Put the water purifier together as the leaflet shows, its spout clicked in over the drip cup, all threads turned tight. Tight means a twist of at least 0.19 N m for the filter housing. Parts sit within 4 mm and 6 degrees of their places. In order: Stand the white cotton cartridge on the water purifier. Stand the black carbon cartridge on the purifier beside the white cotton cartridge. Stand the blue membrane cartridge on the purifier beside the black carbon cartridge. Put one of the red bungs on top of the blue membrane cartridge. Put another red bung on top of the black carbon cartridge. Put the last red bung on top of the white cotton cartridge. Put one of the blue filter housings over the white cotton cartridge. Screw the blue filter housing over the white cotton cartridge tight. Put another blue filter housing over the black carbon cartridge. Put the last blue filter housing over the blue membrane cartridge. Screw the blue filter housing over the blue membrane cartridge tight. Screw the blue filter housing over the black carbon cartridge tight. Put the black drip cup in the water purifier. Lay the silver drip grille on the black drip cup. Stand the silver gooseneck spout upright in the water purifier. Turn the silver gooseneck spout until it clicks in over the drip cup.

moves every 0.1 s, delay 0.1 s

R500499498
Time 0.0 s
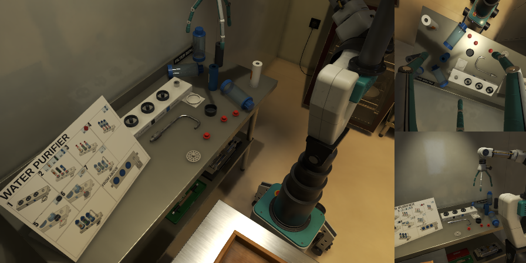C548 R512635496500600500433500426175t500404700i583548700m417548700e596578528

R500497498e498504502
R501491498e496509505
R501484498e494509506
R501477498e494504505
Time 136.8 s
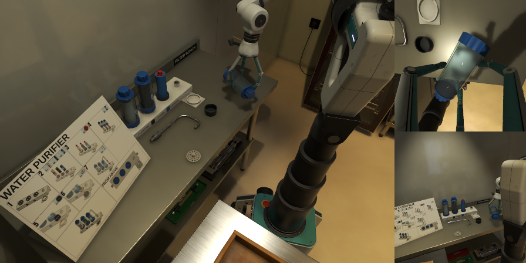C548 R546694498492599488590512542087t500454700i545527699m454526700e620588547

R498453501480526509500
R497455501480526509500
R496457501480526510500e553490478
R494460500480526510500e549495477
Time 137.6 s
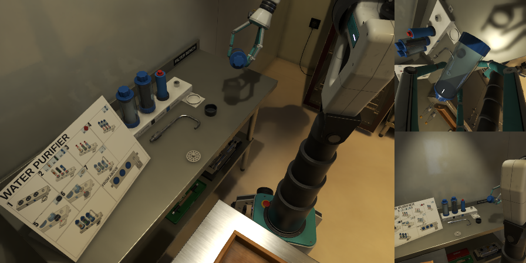C548 R540663497454579459588536470087t500454700i545527699m454526700e656579535

R484465497479524510500
R479465497478524510500
R473467495477523509500
R465468494476523508500
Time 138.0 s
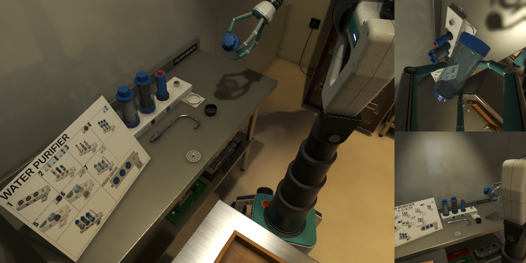C548 R531648496431559458567531433087t500454700i545527699m454526700e667582528

R457470493476523508500
R445475493478523506500
R435480491480522505500
R428489490483521506500
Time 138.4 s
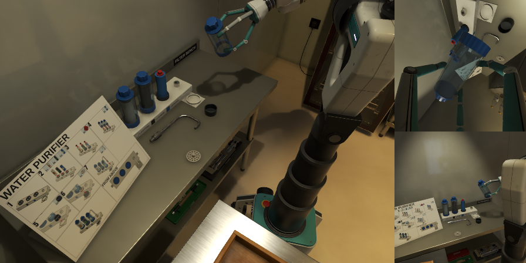C548 R515639495418544464547516413087t500454700i545527699m455526700e663585531

R426496489487520507500e427515534
R432501491491517510500e423512528
R438502492494513512500e420499524
R441503493495509516500e417492518
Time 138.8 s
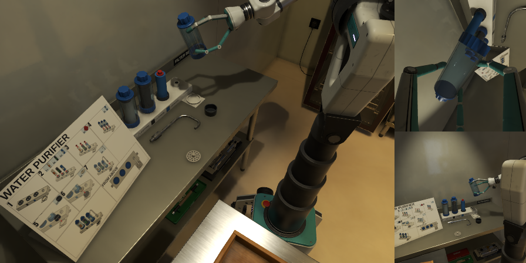C548 R490638493408531478525503403087t500454700i545527699m455526700e637589543

R437507491495503519500
R436514490494498521500e411509503
R445521491494495518500
R462526493495494513500
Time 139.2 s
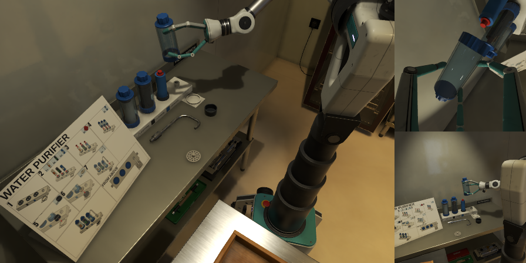C548 R465641491403506479522502402087t500454700i545527699m455526700e599589547

R481524495497496508500
R493519497
R500512498
hold
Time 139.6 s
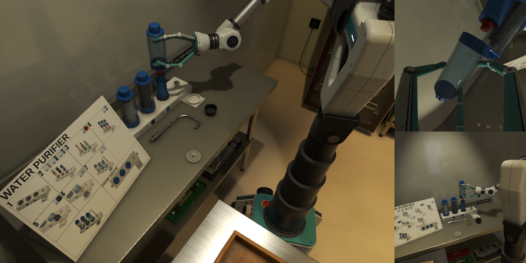C548 R459648489403498475525500403087t500454700i545527699m455526700e589594546

hold
hold
hold
hold
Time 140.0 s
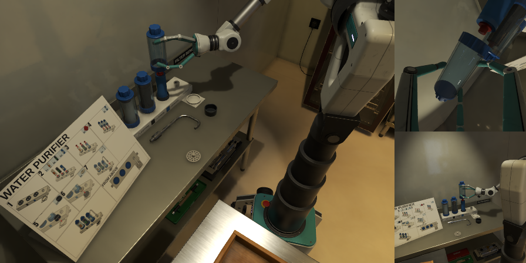C548 R459649489403499475525500403087t500454700i545527699m455526700e588595545

hold
R501506498
R501517498501500501500
R501532498
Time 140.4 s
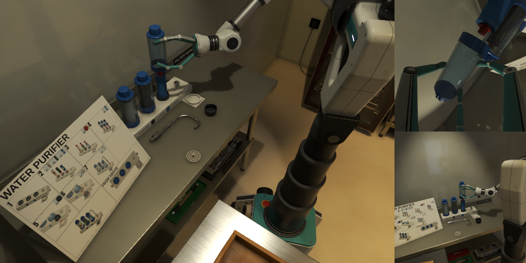C548 R459650489403499475525501403087t500454700i545527699m455526700e588595545

R501543498e484525492
R501551498e482528490
R502553498e478530487
R501550498
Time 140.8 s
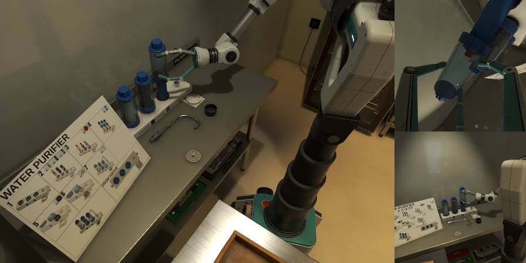C548 R459666489403498475525501403087t500454700i545527699m455526700e583602543

R501545498
R501534499
R502523499
R501511499
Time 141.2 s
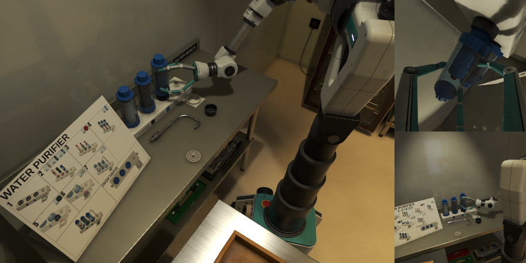C548 R460681489403498475525501403087t500454700i545527699m455526700e576611538

hold
hold
R501499498
hold
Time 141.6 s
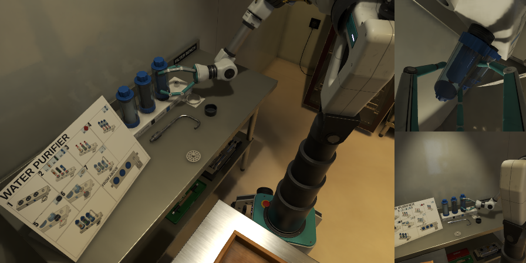C548 R459683489403498475525501403087t500454700i545527699m455526700e575613537

hold
R501502498
R501505498
R501508499
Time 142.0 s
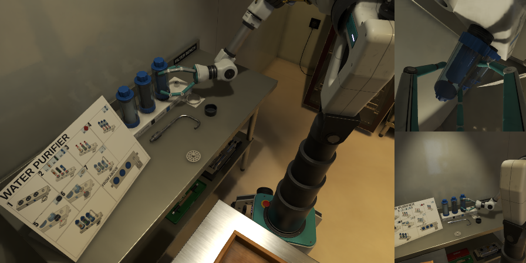C548 R460685489403498475525501403087t500454700i545527699m455526700e574614536

R501508499
R501505499
R501502499
hold
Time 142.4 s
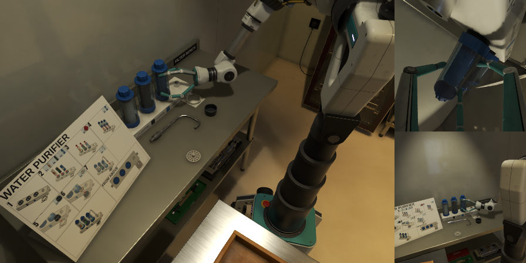C548 R460686489403498475525502403087t500454700i544526699m454525700e574616536

hold
R501501499
hold
hold
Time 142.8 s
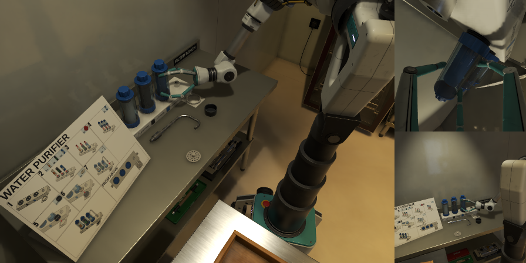C548 R459686489403498475525502403087t500454700i544526699m454525700e574616536

Rt500511499i500499500m501500500
Rt500501500i500500501m500500501
Rt500499500i501500500m499500500
Rt500498500i502499500m499499500
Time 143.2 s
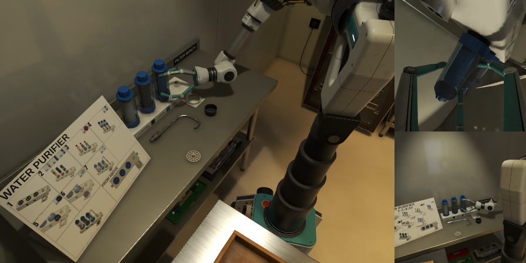C548 R459687489403498475525502403090t500453700i544529699m453528700e574616536

Rt500498500i503500500m499500500
R502499500499500500500t500498500i504500500m498500500
R510494501t500489500i509503500m493504500
R519488504
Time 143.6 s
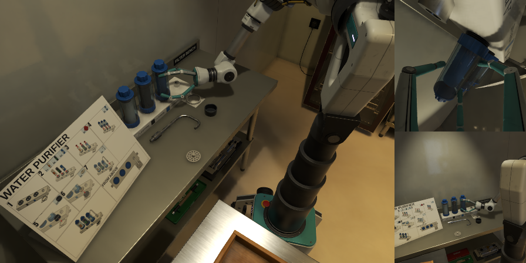C548 R460687489403498475525501403095t500449700i547529699m451528700e574616535

R528481506500501500500i504502500m495503499
R530479505t500499499i499499500m500501499
R522484503501501500500m503499499
hold
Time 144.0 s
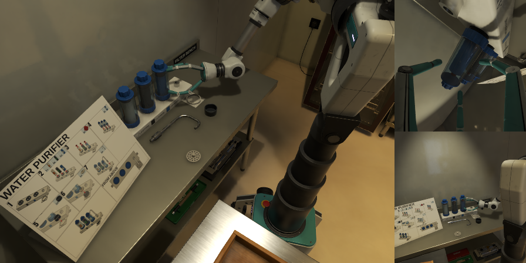C548 R469682492403498476524500403109t500440699i552530699m446531699e581612540

R503497499m502499500
hold
hold
R504486497501512499500t500504500i497499500m503498500e507500502
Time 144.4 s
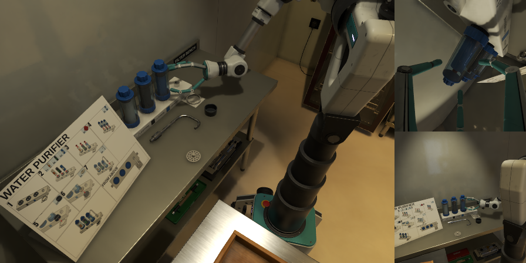C548 R470681492403499476524501403106t500441699i552530699m448530699e584610541

R506474495503524495500t500509500i493496500m508496500e513501503
R507465493507531487500t500513500i489494500m511494500e517497505
R506464494511530479500t500512500i490494500m511494500e508492504
R504467496516522471500t500512500i490494500m510494500
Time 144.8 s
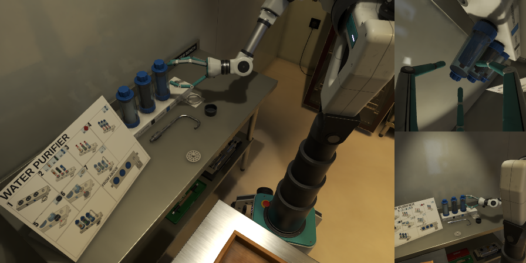C548 R471672493400508503497505400085t500452699i543525699m457525699e587610542

R502471496519513467500t500510500i490494500m510494500
R500473497521504464500t500504500i494497500m506497500
R499474497522497464500t500514497i482490496m518490496
R497476498523491465500t500502500i498499500m502499500
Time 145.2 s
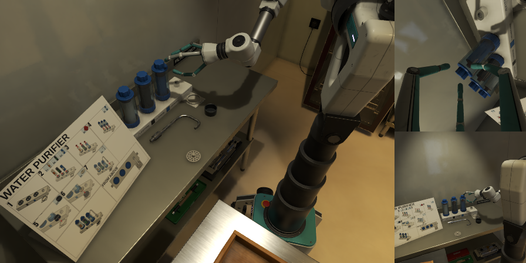C548 R472664493412541523490531406061t500463699i532519699m469519699e586603543

R495478498522487466500t500509499i489493498m511493498
R493480498521484466500t500494502i507504502m493504502e474457496
R490482497520482466500i505503501
R486486498518481466500t500494501
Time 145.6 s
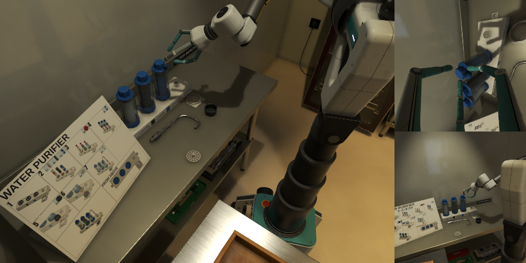C548 R471659493431567525522553418048t500468699i526515699m474515698e578590543

R482490498515480465500
R480493498511480464500
R478496498506480463500
R476500498497483463500
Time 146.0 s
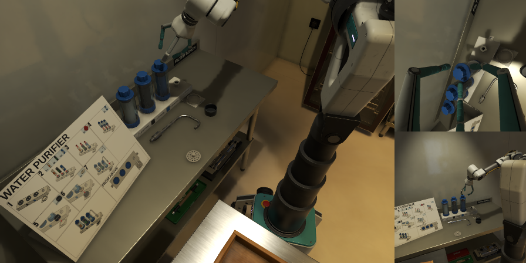C548 R466657493457587526562549438057t500465699i530518699m470518699e564575537

R475503498488486464500
R480509499482491471500
R487514499481495478500
R495519500486498488500
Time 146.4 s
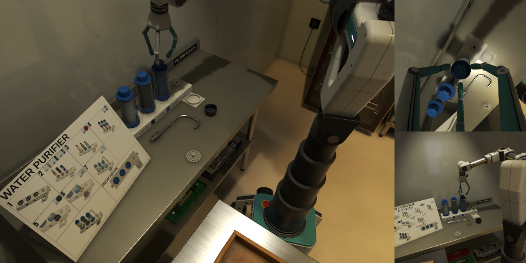C548 R460660492492599509584511447057t500465699i530518699m470518699e548568525

R499520499
R501515499e496507498
hold
hold
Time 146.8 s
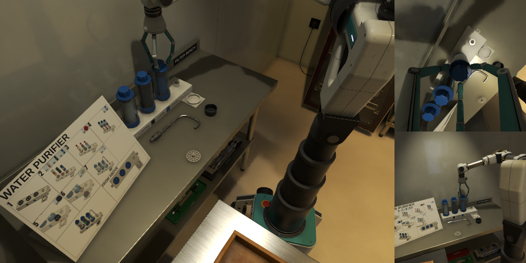C548 R459666492500600500585500447057t500465699i530518699m470518699e544573523

hold
hold
hold
hold
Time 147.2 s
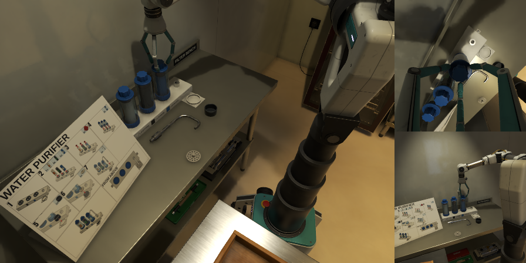C548 R459666492500600500585500447057t500465699i530518699m470518699e544572523

Rt500505500i496497500m504497500
Rt500511500i491494500m509494500
Rt500512500i490494500m510494500
Rt500503499i496498499m504498499
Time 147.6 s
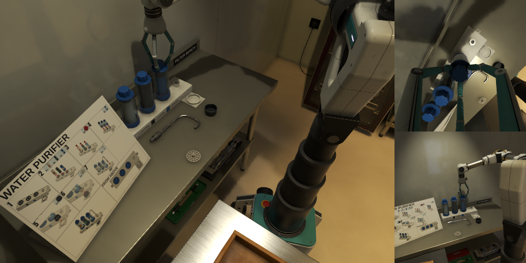C548 R459666492500600500585500447042t500473699i524513699m476514699e544572523

Rt500510497i488493496m512493496
R502499498500503500500t500519493i477487491m523487491
R502499498500517500500t500524492i471484488m529483488
R502498498500533500500i472484489m528484489
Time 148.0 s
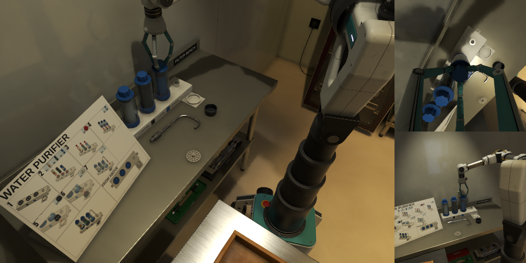C548 R459667492500600500584500445034t500476698i520511698m480512698e544572523

R502498498500550500500i472486489m528483489e499498499
R502498498500561500500m527482489
R501498498500568500500i471487489e499495498
R501498498500569500500
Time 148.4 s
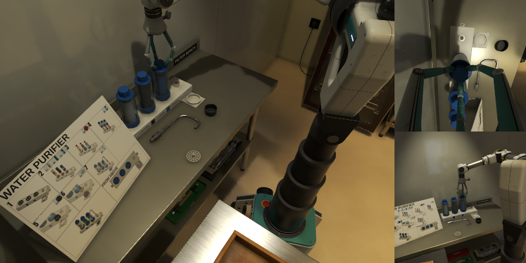C548 R459667492500600500537500407033t500476698i521510698m480512698e544571522

R501498498500570500500
R501498498500570500500e497496497
R501498498500570500500
R501498498500570500500
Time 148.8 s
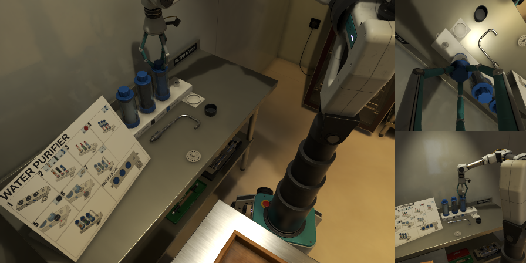C548 R459667492500600500455500411033t500476698i520510698m480512698e543570522

R501498499500570500500i471488489m527481489e498497498
R501498499500570500500
R501498499500569500500e498494497
R501498499500569500500
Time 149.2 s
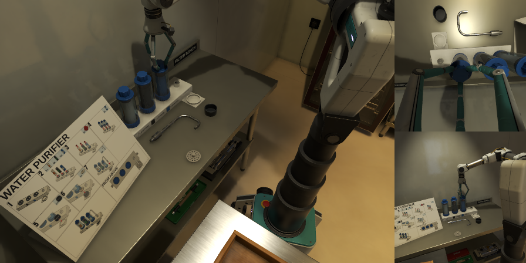C548 R459667492500600500403500475033t500477698i520511698m480512698e543568521

R501498499500570500500e499493497
R501498499500570500500
R501498499500570500500t500521494i471487489m527480488e498492496
R501498499500570500500
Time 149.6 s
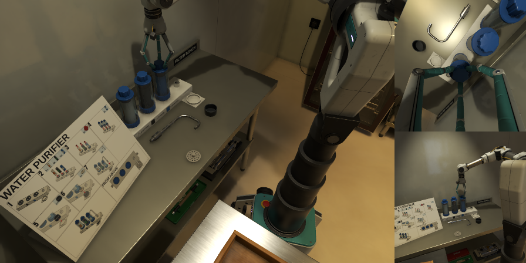C548 R459667491500600500417500555033t500477698i520511698m480512698e542566520

R501498499500570500500
R501498499500570500500e498494496
R502498499500570500500
R502498499500568500500e498491495
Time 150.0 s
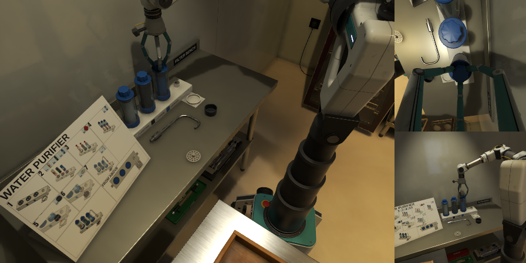C548 R459667492500600500487500599033t500476698i520511698m480512698e542563519

R502498499500562500500
R502498499500553500500i470488489
R502498499500535500500
hold
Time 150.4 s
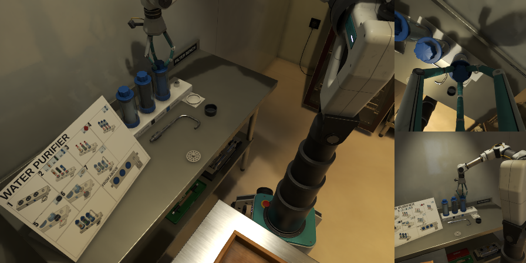C548 R459667492500600500556500583033t500476698i520511698m480512698e541560517

hold
R502498498501501500500
hold
hold
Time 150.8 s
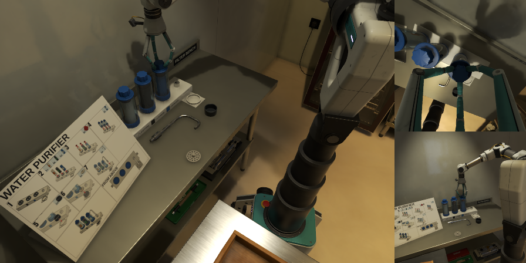C548 R459667492500600500563500578033t500476698i520511698m479511698e541560517

Rt500517496i478491493m521485492
R502498499500497500500t500506499i492497498m507495498
R502498499500484500500t500499500i501500500m499500500e500503501
R502498499500467500500i501501500m499501500
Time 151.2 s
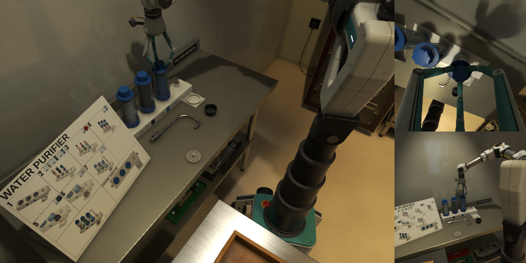C548 R459667492500600500561500579035t500475699i521511699m479512699e541560517

R502499498500450500500t500499500i501500500m499501500e501509504
R501499498500439500500t500498500i502500500m499502500
R500499498500434500500t500497500i503501500m497502500e501510504
R500499499500432500500m498502500
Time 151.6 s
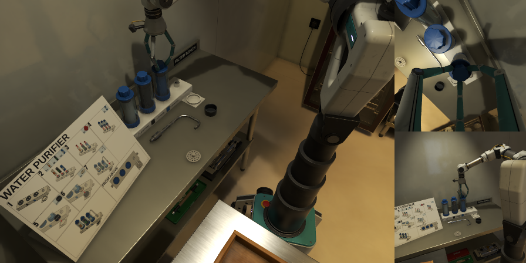C548 R459667492500600500506500600041t500473699i523514699m477513699e542562518

R501498498500431500500i502501500m498501500e501507503
R501498499500431500500t500499500i502501500m498501500
R501498499500431500500t500498501m498501501
R501499499500432500500i502501501m499501501e500510503
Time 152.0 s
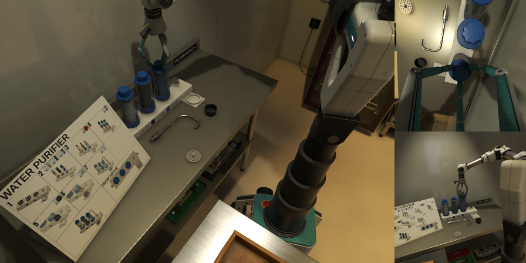C548 R459667492500600500430500571046t500471699i526515699m474514699e542564519

R501499499500432500500t500498501
R501499499500431500500t500499500m500501500e501506502
R501499498500431500500
R501499498500431500500
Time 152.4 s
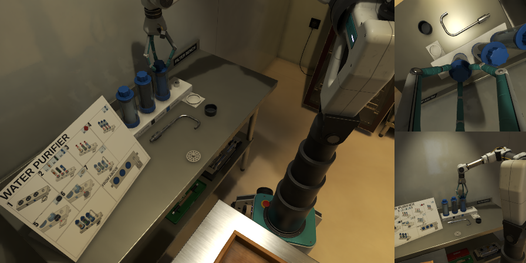C548 R459667492500600500400500495050t500468700i527515700m473516700e543567521

R501498498501432500500e499507501
R501498499501431500500
R501498499501431500500e500505501
R501499499500431500500
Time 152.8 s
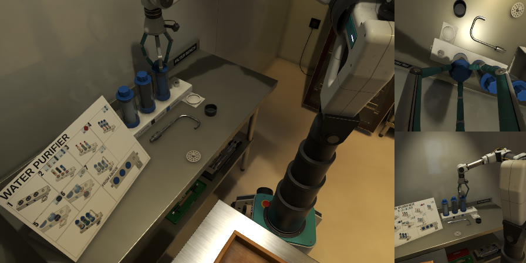C548 R459667492500600500437500423050t500468699i527515700m473516700e543569521

R501499499500432500500e499506501
R501499499500432500500
R501498498500431500500e500505501
R501498498500431500500
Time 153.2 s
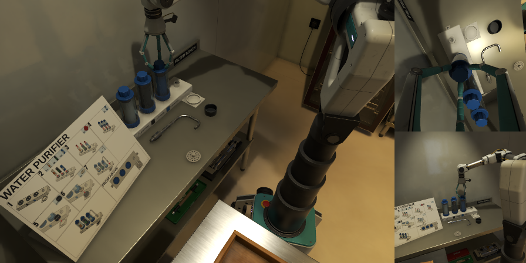C548 R459667492500600500514500401050t500468699i527515700m473516700e543571522

R501499499500431500500e500506501
R501499499500433500500
R501499499500438500500e499504500
R501499498501448500500
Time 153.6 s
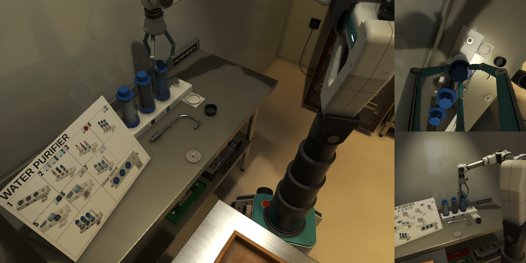C548 R459667492500600500583500444050t500468699i527515700m473516700e544573523

R501499498501466500500
hold
R501498499500495500500
hold
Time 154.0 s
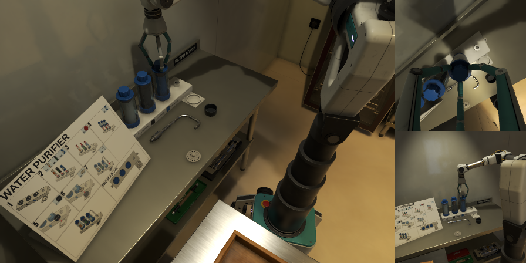C548 R459667492500600501598500480050t500468699i527515700m473516700e543573523

hold
Rt500503500i497499500m502498500
Rt500508500i495498500m504497500
Rt500505500i495497500m504497500
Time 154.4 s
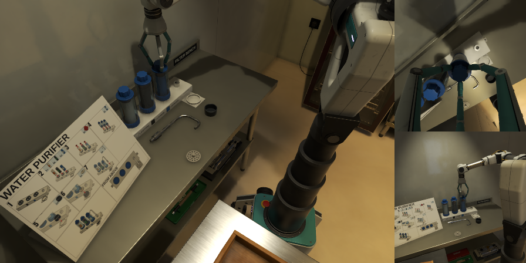C548 R459667492500600500598500480047t500470699i526515700m474515700e543573523

R501499498500502500500t500505500i495497500m504498500
R501499498500516500500t500501500i496497500m504498500
R501499498500533500500t500506499i493496498m507496498e501499500
R501499499500550501500t500515495i482490493m517489494
